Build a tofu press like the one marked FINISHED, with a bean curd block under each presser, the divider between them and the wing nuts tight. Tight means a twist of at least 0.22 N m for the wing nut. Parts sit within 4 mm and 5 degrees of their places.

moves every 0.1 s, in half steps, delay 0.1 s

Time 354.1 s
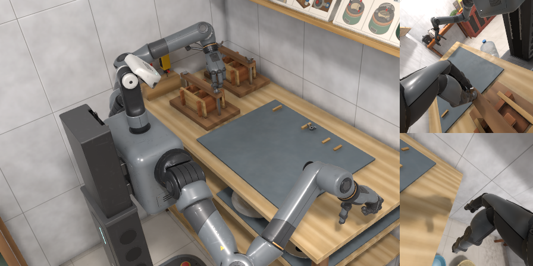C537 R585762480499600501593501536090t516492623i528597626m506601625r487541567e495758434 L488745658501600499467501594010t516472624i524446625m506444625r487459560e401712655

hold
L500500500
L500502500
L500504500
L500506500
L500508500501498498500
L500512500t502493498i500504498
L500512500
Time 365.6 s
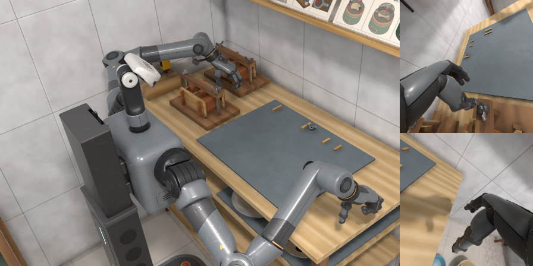C537 R585762480499600500593501536090t516492623i528597626m506601625r487541567e494757434 L501749658501600501406500533046t517484623i526421625m506421625r487460567e391707653

L499482497500496500500t503499500
L497474497500492500500
L490474498500482500500t502500500
L484480502500470500500t501498500i500502500m500502500
L480488502498458499500t499493500i499507500m500507500
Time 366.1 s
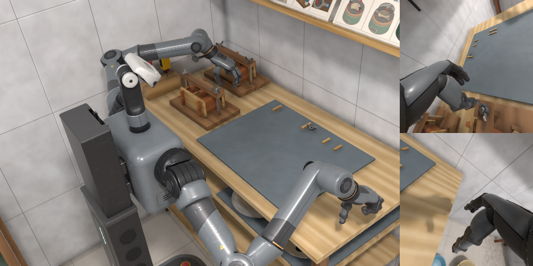C537 R586762480499600501593501536090t516492623i528597626m506601625r487541567e494757434 L500744658501600501403501524045t519483623i526421625m506421625r487460567e389705653

L474494505500450500500t498489500i499512500m500512500
L474500507500444500500t498493500i499508500m500509500
L476500505500444500500t500494499i500504499m500504499r500500499
L476500505500444500500t500502500i500502500m500501500r500501500
L477500504500444500500t500499500i500501500m500501500
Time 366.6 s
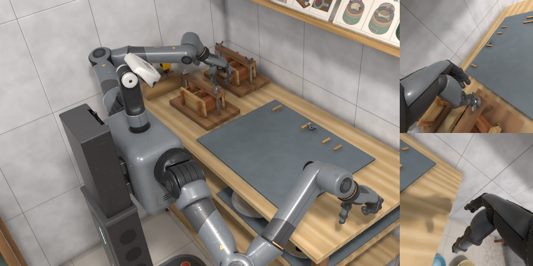C537 R585762480499600501593501536090t516492623i528597626m506601625r487541567e494757434 L493742659501600502403501475024t517473623i525432624m506432624r487460566e380700648

L479502504498446499500t501488497i499507498m500507498r500500499
L480506507498450499500t500501500i500501500m500501500r500499500
L483512504500460500500t500499500i500501500m500501500
L488518502500472500500t501489497i500506499m500505498r500500499
L493522501500492500500t500502501i500499501m500499501r500500501
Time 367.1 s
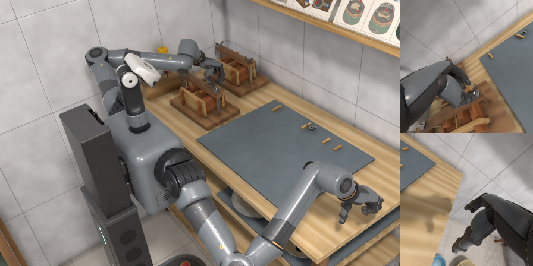C537 R585762480499600501593501536090t516492623i528597626m506601625r487541567e494757434 L488744660501600501423501436019t517471623i525435624m506435624r487459566e377698647

L497522501500508500500t500492498i500504499m500505499r500500499
L500514500500526500500t499508502i500496501m500497502r500500501
L501508503500540500500t498507502
L501506503500548500500t498508502
L502502501500554500500t499505501
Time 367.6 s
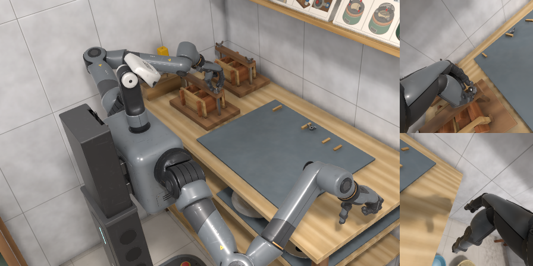C537 R585762480499600501593501536090t516492623i528597626m506601625r487541567e494757434 L488748660501600501412501452019t517471624i525435624m506436625r487460566e375697645

L502500501500556500500
L502500501500556500500t499501500
L502500501500558500500t499500500
L501500498500558500500t498499500i500501500
L501500498500556500500t498498500
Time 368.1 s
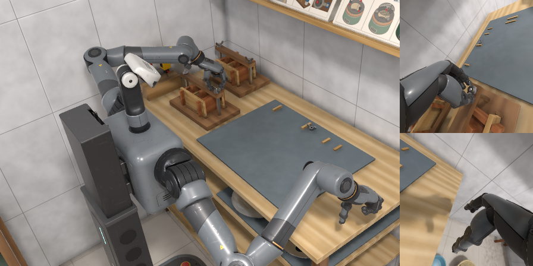C537 R585762480499600501593501536090t516492623i528597626m506601625r487541567e494757434 L488749661501600501400501503024t518475624i525434625m506435625r487460567e375697646

L501500498500554500500t498497500i500502500e526514515
L501500498500550500500
L501500498500544500500t497497499i500503499
L501500498500542500500t497496499
L501500498500540500500i500504499
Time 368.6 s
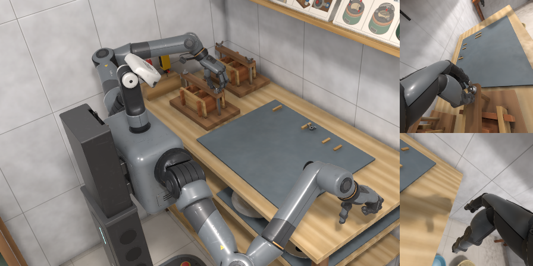C537 R586762480499600501593501536090t516492623i528597626m506601625r487541567e495757434 L489748661502600500412502547024t518474624i525433625m506435625r487460567e382701650

L500500496499540502500t497495499
L500500496499540502500t497494498
L499500497500540500500t496494498i500505499e535510510
L499500497500538500500t496493498
L499500497502536501500i500506499
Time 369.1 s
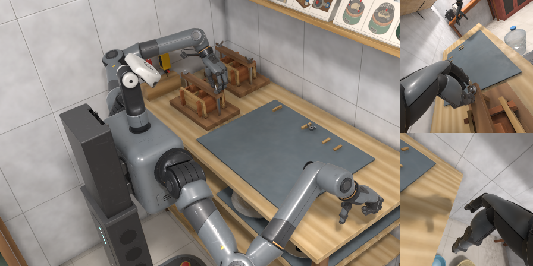C537 R586762480499600500593501536090t516492623i528597626m506601625r487541567e495758434 L489749660502600499434502575024t518474624i525433625m506435625r487460567e391706653

L499500497502532501500t495492498
L499500497500524500500t495491498
L497500497499516502500t494490498i499507498
L497500497502510501500
L498500499502506501500t493489497
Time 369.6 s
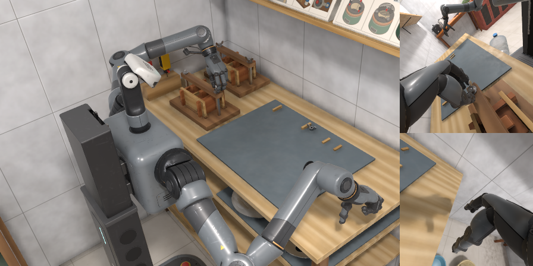C537 R586762480499600500593501536090t516492623i528597626m506601625r487541567e495758434 L489749660502600499451502587024t519475624i525433625m506435625r487460567e397709655

L498500499t493488497i499508498
hold
Lt492488497
Lt492487496i499509497
Lt492487496
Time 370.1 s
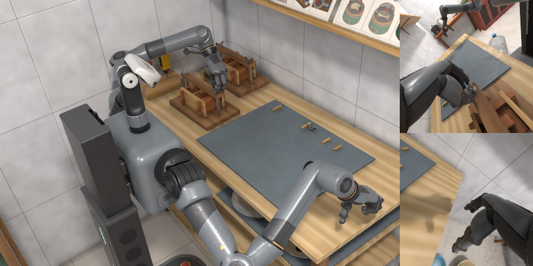C537 R585762480499600501593501536090t516492623i528597626m506601625r487541567e495758434 L489749660501600499452501588023t518474624i525433625m506435625r487460567e398709655

Lt492486496i499510497
L498500499500506500500
L499498497500510500500t492486496
L499498497500516500500i499511498
L499498497500522500500t492485495i499511497
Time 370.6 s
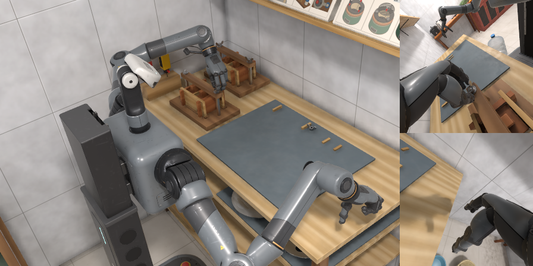C537 R585762480499600501593501536090t516492623i528597626m506601625r487541567e495758434 L489749660501600499455501589023t517473624i525433625m506435625r487460567e398709655

L499498497500520500500i499512497
L499500497502516501500
Li499512497
Lt492484495i499513497
L498498499500506500500
Lt492483495i499513496
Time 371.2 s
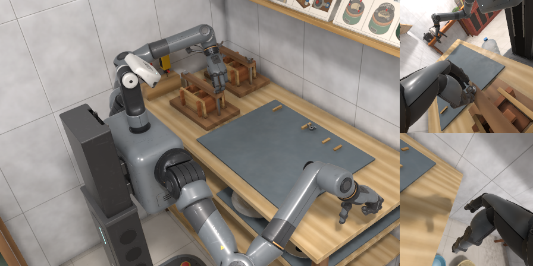C537 R585762480499600500593501536090t516492623i528597626m506601625r487541567e495758434 L489749660501600499464501593023t517473624i525433625m506435625r487460567e401710655

Li499514496
hold
Lt492484495i499513496m500498500
L498500499502500501500t492486495i499511496m500497500
L498500499500494500500
L498498499500484500500i499510496
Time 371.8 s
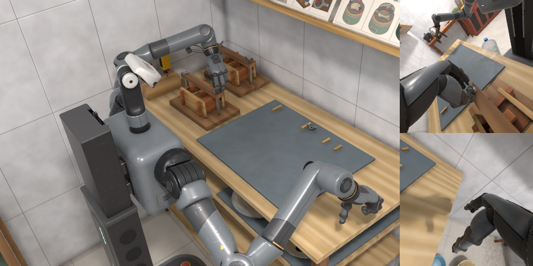C537 R586762480499600501593501536090t516492623i528597626m506601625r487541567e495758434 L489749660501600499463501593023t517473624i525433625m506433625r487460567e401710655

L500498500500472500500t492487495
L500494500501466498500
L500486500501464498500t495489496i499508497
L502474501500472500500t498490497
L502464501500484500500t500493498
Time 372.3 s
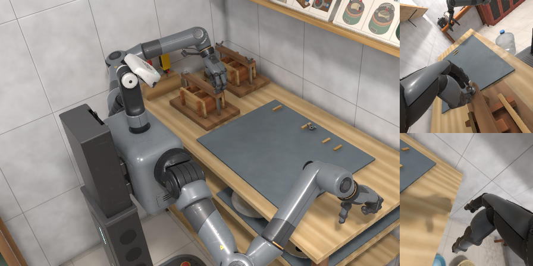C537 R585762480499600501593501536090t516492623i528597626m506601625r487541567e495758434 L488748660501600499439501579019t511470622i525436623m506432625r487460567e393707654

L503466499501492498500i500503499
L501478498t504506502i501494503
L500488500t506510503i501491503
L499496502t505510503
L497500501t503507502
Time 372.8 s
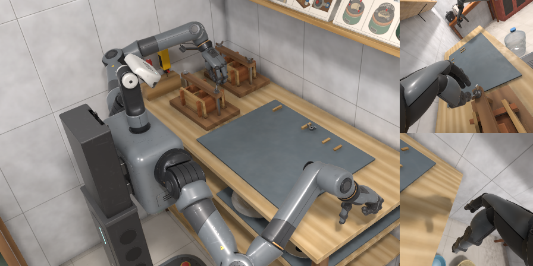C537 R585762480499600501593501536090t516492623i528597626m506601625r487541567e495758434 L489741660502600500432502573017t514468622i525436624m506432625r487460567e391705653

hold
hold
hold
L502494501
L508490497500496500500
